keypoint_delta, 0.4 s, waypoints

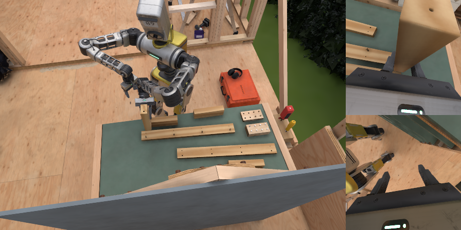R -318 1186 913, 0 100 0, -68 0 -74, 78. L -204 1138 681, 6 61 -79, -100 0 -7, 38. Base. Camera 1317, -3 85 52, 100 4 0

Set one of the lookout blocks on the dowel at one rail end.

R499500499502500501501501501 L479509467515500500485500498 B500500500
